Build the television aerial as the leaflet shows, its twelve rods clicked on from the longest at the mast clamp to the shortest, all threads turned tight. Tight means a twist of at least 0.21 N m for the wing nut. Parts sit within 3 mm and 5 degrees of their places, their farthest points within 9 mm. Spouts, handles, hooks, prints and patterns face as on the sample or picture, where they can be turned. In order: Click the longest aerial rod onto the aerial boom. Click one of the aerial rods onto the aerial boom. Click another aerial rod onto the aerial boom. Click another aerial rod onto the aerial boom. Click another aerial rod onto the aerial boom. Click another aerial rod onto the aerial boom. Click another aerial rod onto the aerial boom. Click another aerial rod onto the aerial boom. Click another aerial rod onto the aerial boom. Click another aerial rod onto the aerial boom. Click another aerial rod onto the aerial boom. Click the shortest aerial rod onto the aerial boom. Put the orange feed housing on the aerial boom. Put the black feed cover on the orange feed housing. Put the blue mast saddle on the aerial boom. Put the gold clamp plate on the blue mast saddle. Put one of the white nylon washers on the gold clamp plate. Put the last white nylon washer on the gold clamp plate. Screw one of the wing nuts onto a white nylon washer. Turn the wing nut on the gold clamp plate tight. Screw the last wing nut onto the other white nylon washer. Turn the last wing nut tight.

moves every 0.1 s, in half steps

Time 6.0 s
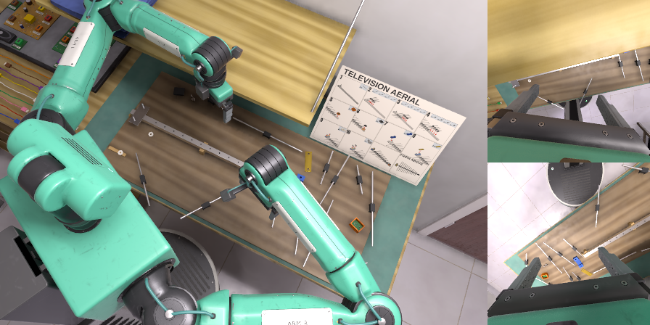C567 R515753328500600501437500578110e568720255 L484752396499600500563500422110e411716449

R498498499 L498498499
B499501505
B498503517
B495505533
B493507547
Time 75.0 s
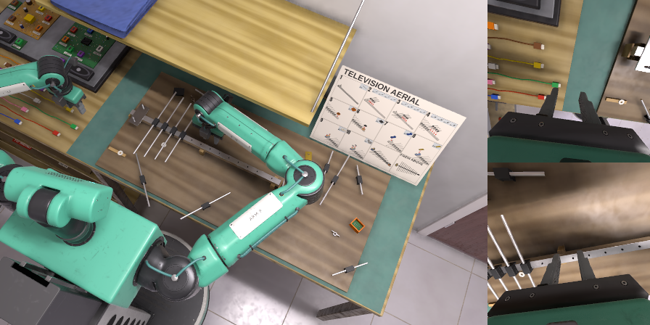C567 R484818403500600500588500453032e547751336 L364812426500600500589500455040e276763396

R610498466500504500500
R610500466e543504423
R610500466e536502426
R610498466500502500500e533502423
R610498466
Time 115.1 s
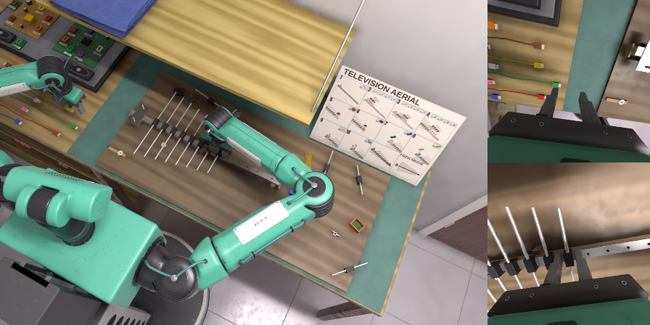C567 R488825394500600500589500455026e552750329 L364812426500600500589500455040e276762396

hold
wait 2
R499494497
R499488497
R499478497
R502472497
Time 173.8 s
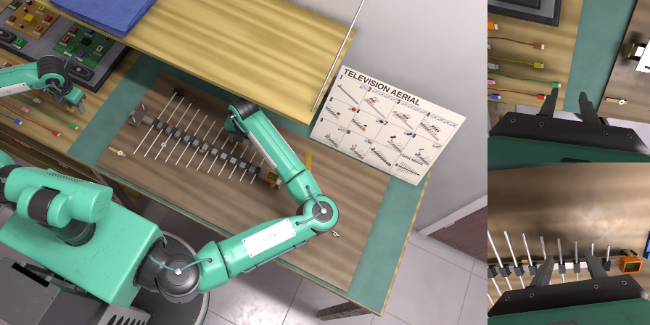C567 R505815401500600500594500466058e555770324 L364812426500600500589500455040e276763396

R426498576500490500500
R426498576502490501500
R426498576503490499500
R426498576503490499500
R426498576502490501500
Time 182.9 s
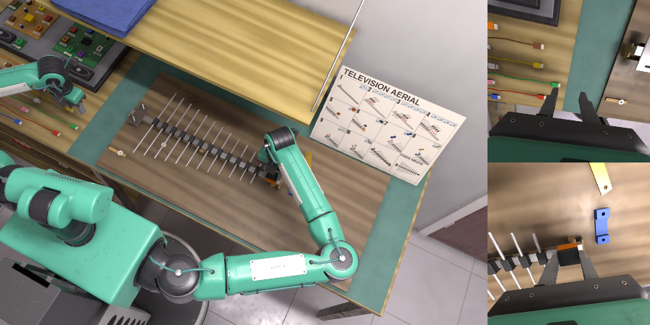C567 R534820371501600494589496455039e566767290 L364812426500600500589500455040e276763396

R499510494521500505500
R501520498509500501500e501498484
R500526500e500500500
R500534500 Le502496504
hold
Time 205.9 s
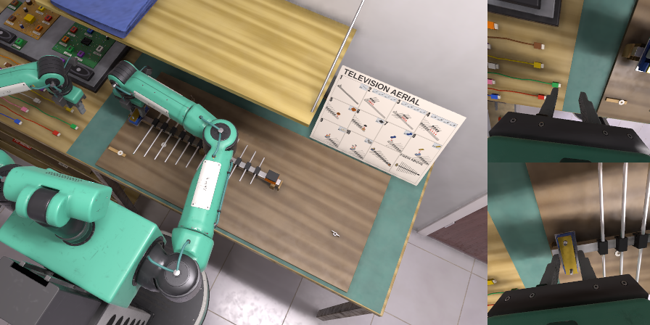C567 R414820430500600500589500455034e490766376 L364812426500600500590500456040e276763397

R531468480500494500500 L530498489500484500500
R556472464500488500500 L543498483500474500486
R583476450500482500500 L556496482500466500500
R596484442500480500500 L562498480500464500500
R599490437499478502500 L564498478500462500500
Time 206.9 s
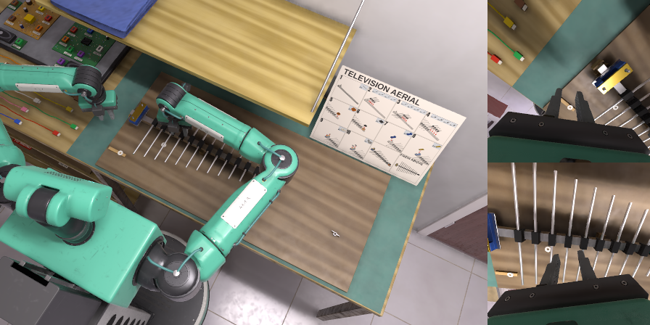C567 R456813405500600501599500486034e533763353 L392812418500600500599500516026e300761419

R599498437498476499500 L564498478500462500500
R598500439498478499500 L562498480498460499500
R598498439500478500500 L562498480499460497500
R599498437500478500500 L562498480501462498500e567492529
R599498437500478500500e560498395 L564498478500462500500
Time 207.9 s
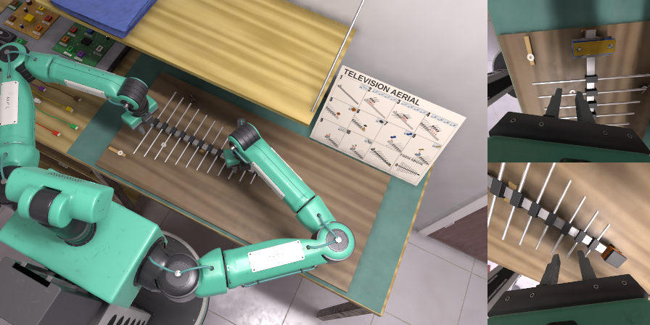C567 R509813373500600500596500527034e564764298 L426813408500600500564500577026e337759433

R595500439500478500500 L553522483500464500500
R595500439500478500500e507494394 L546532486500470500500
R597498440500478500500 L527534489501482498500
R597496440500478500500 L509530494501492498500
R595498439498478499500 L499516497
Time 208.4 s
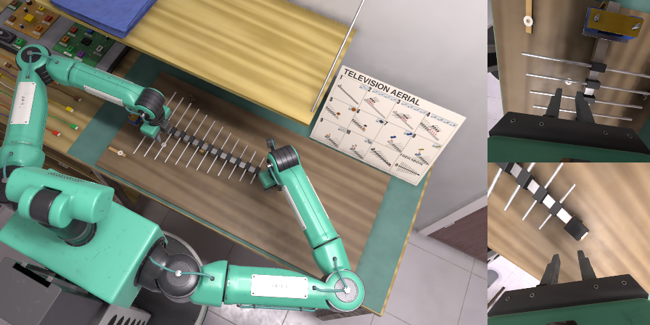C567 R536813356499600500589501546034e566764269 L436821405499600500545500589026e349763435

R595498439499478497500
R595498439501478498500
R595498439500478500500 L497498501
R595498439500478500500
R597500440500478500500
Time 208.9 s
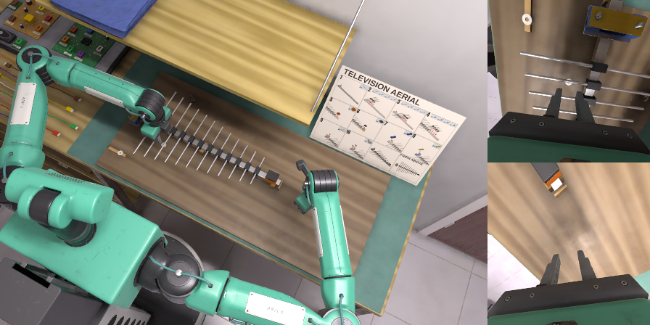C567 R562813340499600500578500563034e562764247 L436821405500600500545500589026e348763435

R594504441501478498500
R591512441499478497500
R579522448498480499500
R564530459500484500500
R539532476
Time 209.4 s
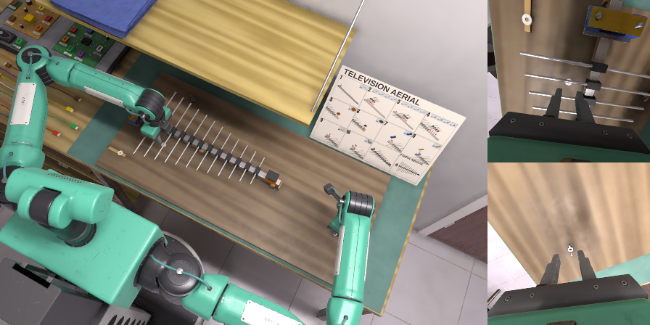C567 R585818326499600500565501576034e558763237 L436821405500600500545500589026e348763435

R517526490499496497500
R502514497
hold
hold
hold
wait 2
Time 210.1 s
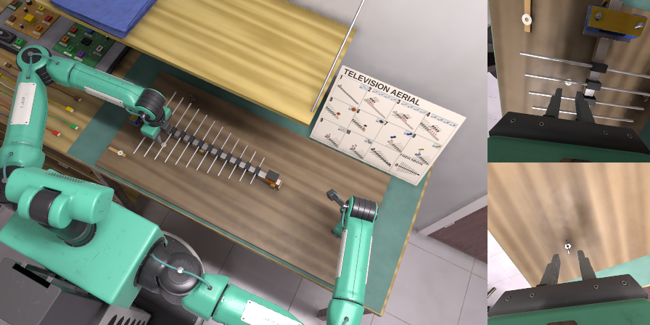C567 R587822325500600499564500577034e558763237 L436822405500600500545500589026e348763435

R494496501 L496500499
L494500501
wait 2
L498498499
hold
L498506499
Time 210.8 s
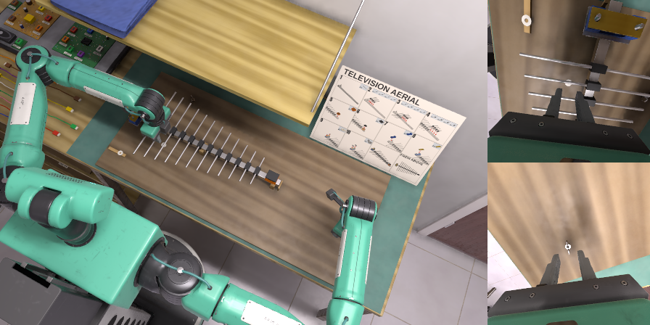C567 R587822325500600500564500577034e558763237 L436822405500600500545500589026e348764435

L497518498
L497536498
L498552499
L498556499
L497548501
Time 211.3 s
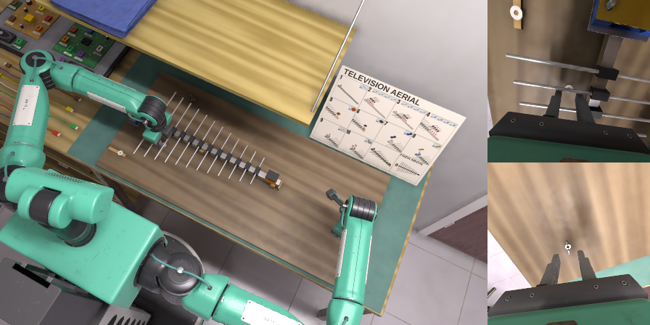C567 R587822325500600499564500577034e558763237 L436832405500600500545500589026e348769435

L497534501
L498522499
L498510499
hold
R497498501 L497500501500500500487
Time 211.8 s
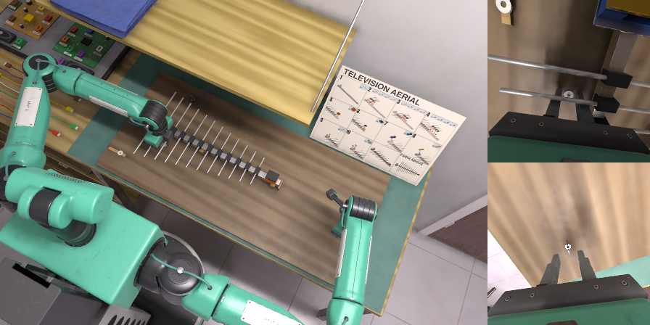C567 R587822325500600500564500577034e558763237 L436837405500600500545500589026e348772434

hold
L497500501
hold
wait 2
L498488499
L497472498
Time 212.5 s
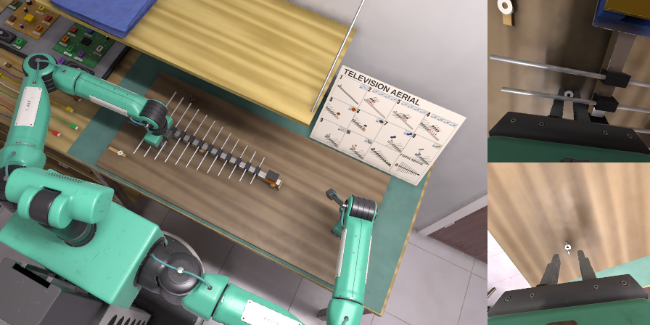C567 R587822325500600499564500577034e558763237 L436836405500600500545500589017e348772434

L497446498
L497428498
L493412495500506500500e498450503
Re502500504 L489412488500512500500e496448499
L482442480500522500500
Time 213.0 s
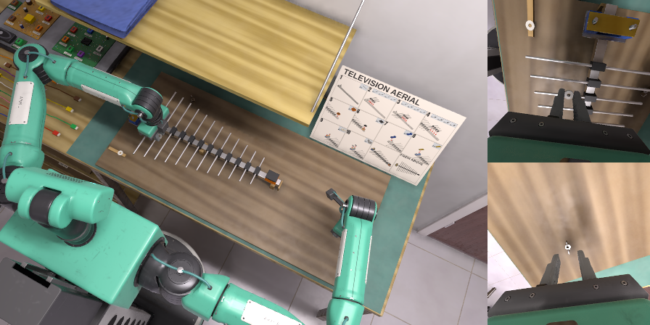C567 R587822325500600500564500577034e558763237 L435816403500600500551500586017e347761435

L475480473500532500500
L472498471500538500500
L472500474500538500500
L473500479500538500500
L475500487499538502500
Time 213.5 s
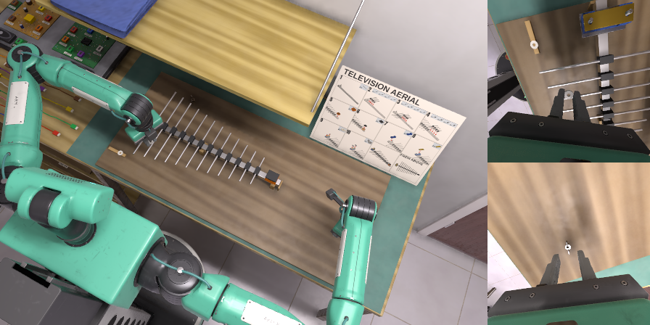C567 R587822325500600500564500577034e558763237 L428816397500600500577500564017e343761434

L476498493499538502500
L476498500500536500500
L478498507500536500500
L479500513500538500500
L481500521500538500500
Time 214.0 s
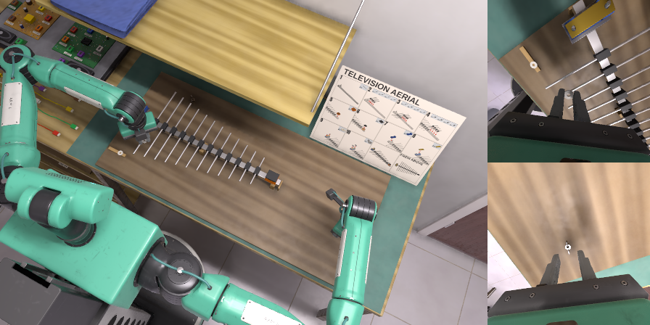C567 R587822325500600500564500577034e558763237 L423816399500600500594500534017e337762433

L482500526500538500500
L483498535502536501500e475492495
L485498540502538501500
L486498549500538500500
L487498554500538500500
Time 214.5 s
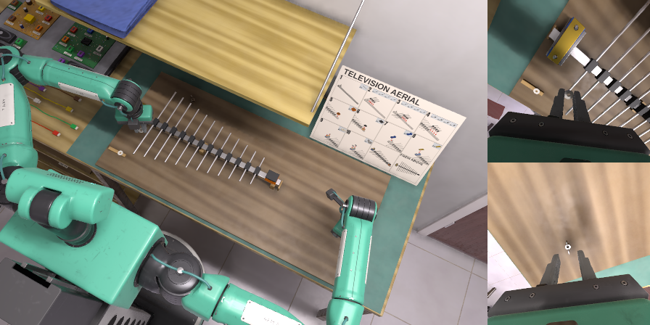C567 R587822325500600499564500577034e558764237 L419816410500600500600500500017e330761432

L487498561501536498500
L491498566503536499500
L491498569502536501500
L493498568502534501500
L493498560500528500500
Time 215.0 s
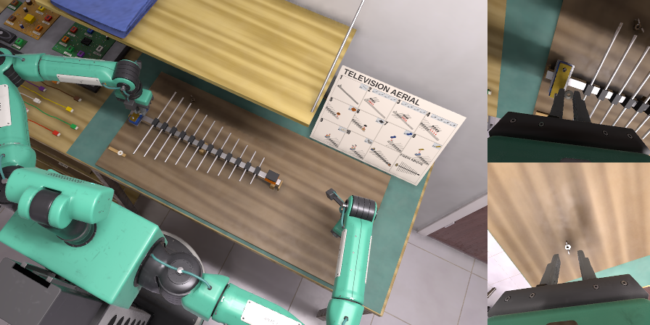C567 R587822325500600500564500577034e558764237 L418815427500600500595500468017e325762430

L494498552500524500500
L493500542500520500500
L495502533503514499500
L496506519503508499500
L497508508500504500500
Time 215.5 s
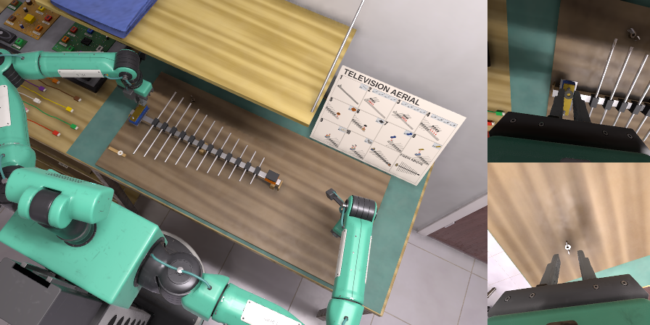C567 R587822325500600499564500577034e558764237 L417816436500600500589500455017e324763430

hold
L497500501
hold
hold
L498506499
L498512499
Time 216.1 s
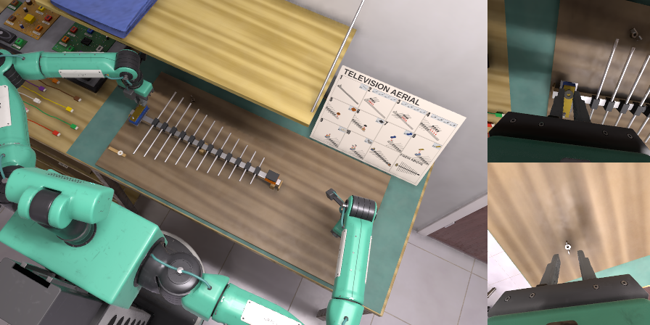C567 R587822325500600500564500577034e558764237 L417818437500600500589500455017e324763430

L498514499
L498510499e499496502
L498506499e500496500
hold
hold
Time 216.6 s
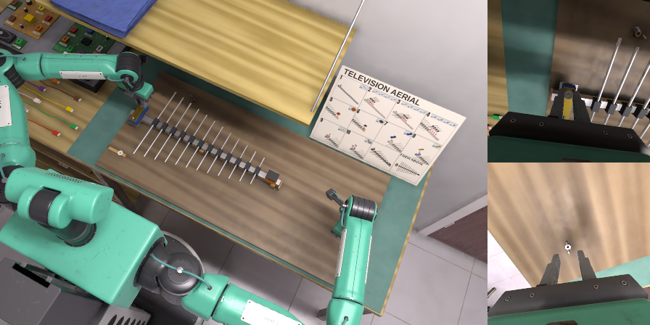C567 R587822325500600499564500577034e558763237 L417820436500600500589500455017e324764430

hold
L497502501
L497506501
L498506499
L498504499501502498511
hold
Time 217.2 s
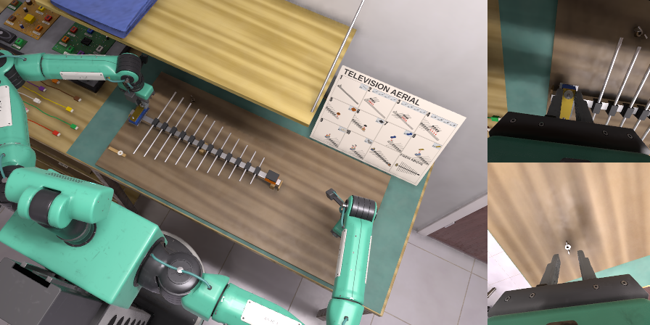C567 R587822325500600499564500577034e558763237 L417821437500600500589500454028e324764430

L497500498500500500500
hold
hold
L498490499
L497480498500496500500
L493474488500488500500
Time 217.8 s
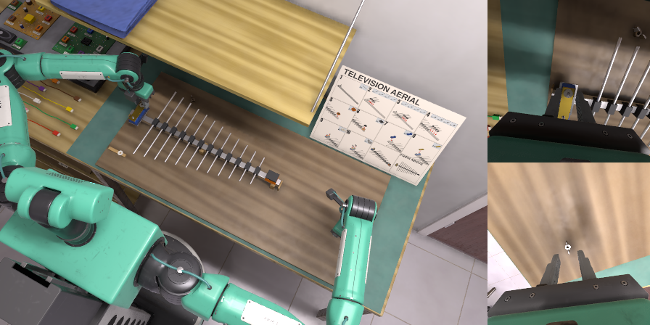C567 R587822325500600499564500577034e558763237 L417820436500600500590500456028e324763430

L487476479500478500500
L485482473501470498500
L484488467499466497500
L482492466498464499500
L482496466500464500506
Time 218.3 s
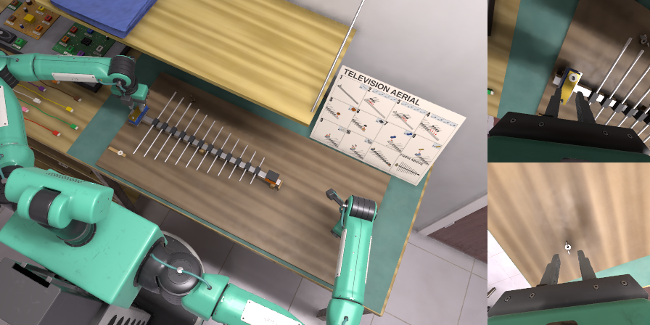C567 R587822325500600500564500577034e558763237 L414816429500600500598500481028e320762429

L482498466500464500500
L483498464498464499500
L482498466498464499500
L482498466500464500500
L482498466500462500500e493492495
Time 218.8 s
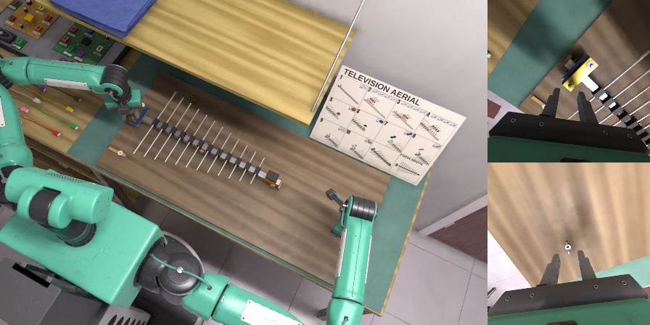C567 R587822325500600499564500577034e558763237 L410815420500600500599500515034e317762427

L485498465500462500500
L484498467498464499500
L482498466498464499500
L482498466498464499500
L483498464500464500500
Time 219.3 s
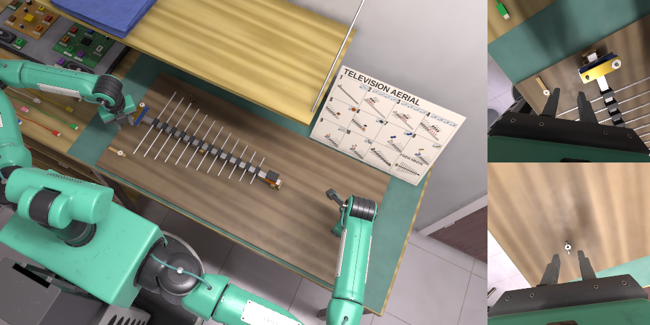C567 R587822325500600499564500577034e558764237 L406815411500600500588500547034e314761426

L483498464500464500500
L482498466500464500500
L482498466498464499500
L482500466498464499500
L484504467500464500500
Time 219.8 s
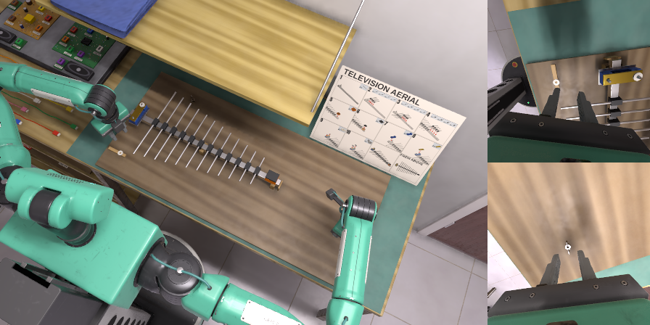C567 R587822325500600499564500577034e558764237 L402815402500600500568500574034e311762425

L484510467500464500500e494498498
L484518470498468499500
L488524475498474499500
L491526484500484500500
L496524492500492500500
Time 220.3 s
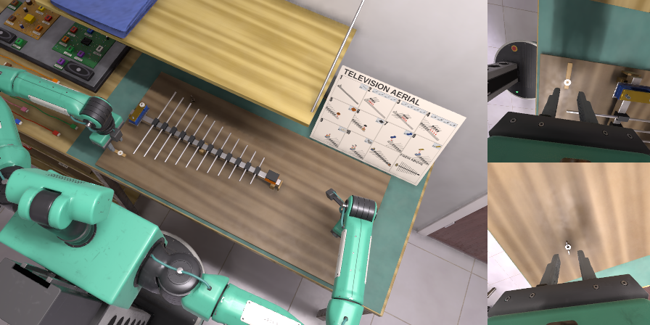C567 R587822325500600499564500577034e558764237 L399820396500600500546500589034e310763425

L498514496
hold
L497498498500500500500
hold
L497500501
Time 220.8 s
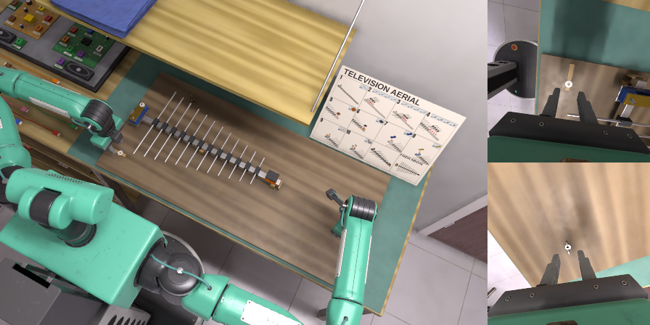C567 R587822325500600500564500577034e558764237 L399822395500600500545500589034e310764425

L497508501
L498520499
L498536499
L498548499
L498548499
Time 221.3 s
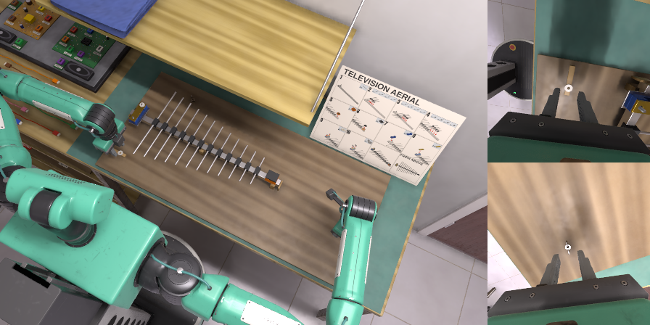C567 R587822325500600499564500577034e558764237 L399829395500600500545500589034e311768425

L498540499
L497528501
L497516501
hold
hold
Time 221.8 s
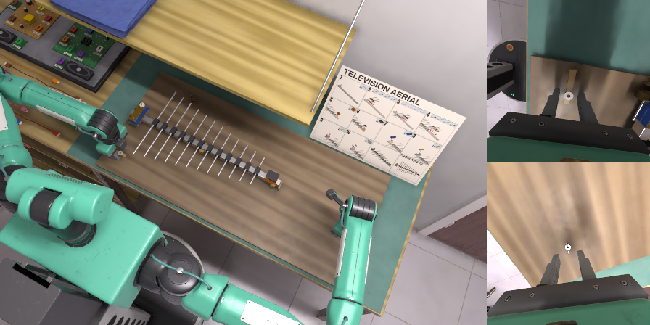C567 R587822325500600499564500577034e558764237 L399836395500600500545500589034e311772424

L498500499500500500479
hold
hold
hold
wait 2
L498486499
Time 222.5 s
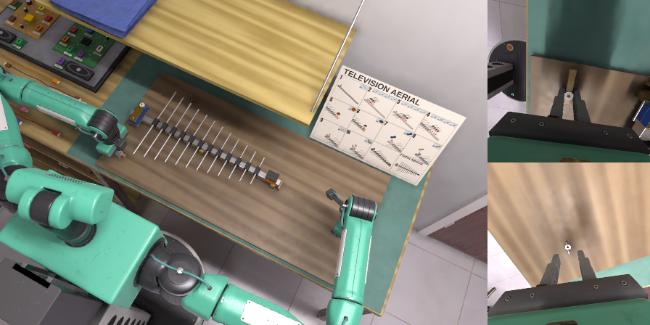C567 R587822325500600499564500577034e558764237 L399836395500600500545500589017e311772424

L498472499e502482501
L498448499500502500500e499470502
L499428502500506500500e496460502
L500422510500518500500
L505428518500530500500
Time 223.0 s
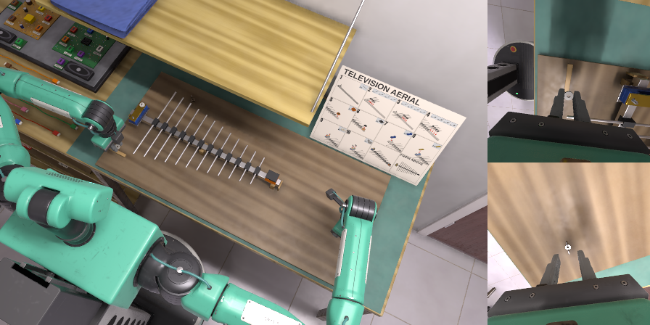C567 R587822325500600500564500577034e558763237 L399822396500600500551500586017e310764425

L507450522500536500500
L509474523502538501500
L509488523502540501500
L507494525500538500500
L506498523500538500500
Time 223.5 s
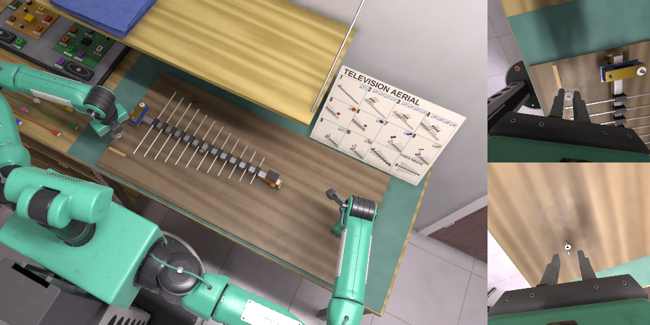C567 R587822325500600499564500577034e558763237 L402814402500600500577500564017e312761425

L506500523500538500500
L509500523500538500500e508496503
L509500523501538498500
L507498525503538499500
L507498525502538501500
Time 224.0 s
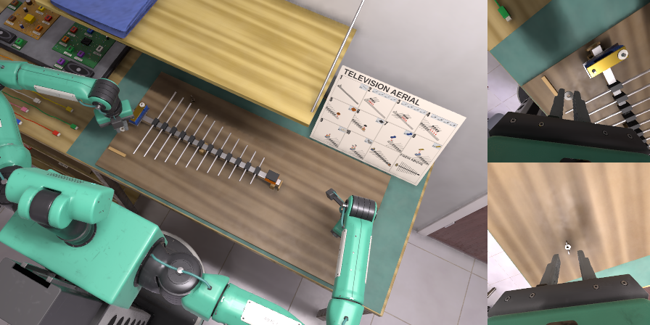C567 R587822325500600499564500577034e558764237 L404814409500600500595500533017e313761426

L507500522500538500500
L507498522500538500500
L506498523500538500500
L507498525500538500500
L509500523500540500500
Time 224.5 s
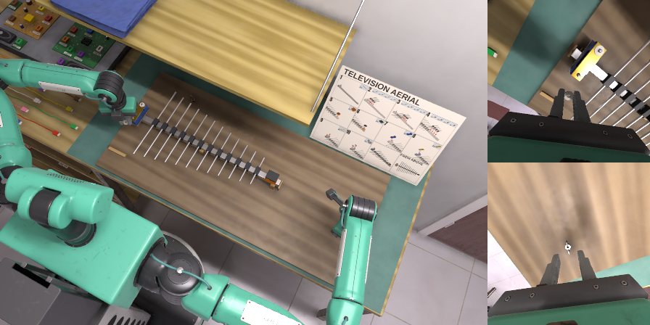C567 R587822325500600500564500577034e558764237 L407814415500600500600500498017e314762426

L509498523503538499500e509496504
L507500522503536499500e508492503
L505500521500534500500e505498503
L503502517500530500500
L504502515500524500500
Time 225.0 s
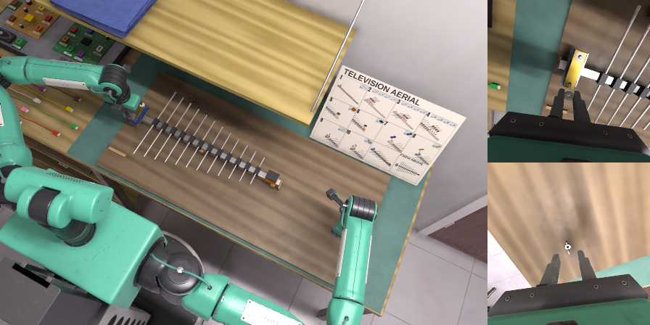C567 R587822325500600500564500577034e558763237 L409815421500600500594500466017e316761427

L502506511500520500500
L502506508500516500500
L499510504
L499510502
L498506499
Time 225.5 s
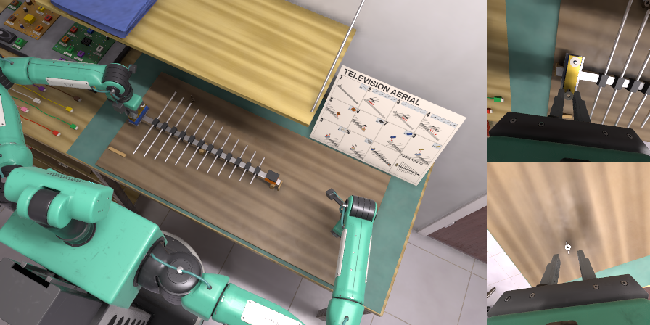C567 R587822325500600499564500577034e558763237 L410817423500600500589500455017e317763428

hold
L498498499500502500500
hold
hold
L498504499
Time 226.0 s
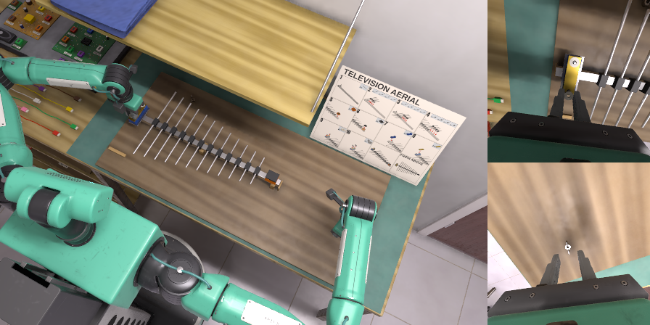C567 R587822325500600499564500577034e558763237 L410817423500600500589500455017e317763428

L498508496
L498512496
L498512499
hold
hold
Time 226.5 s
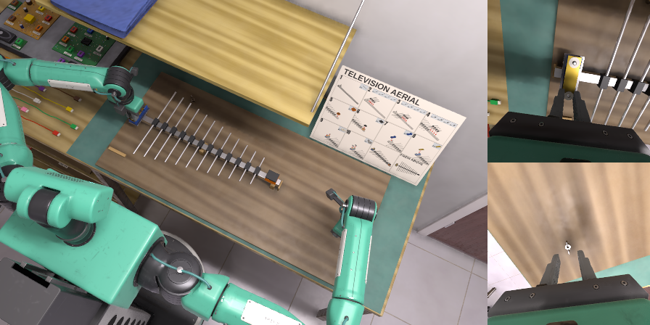C567 R587822325500600499564500577034e558763237 L410820423500600500589500455017e317764428

hold
L497502498
L497506498
L497508501
L497506501501500498511
hold
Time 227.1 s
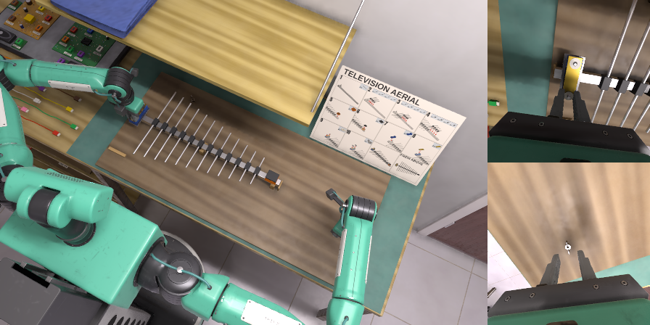C567 R587822325500600500564500577034e558763237 L410821423500600500589500455018e317765428

L498502499500500500500
hold
R498498499500500500496 L498496499
R497506498 L497488498
R497518498 L492476497
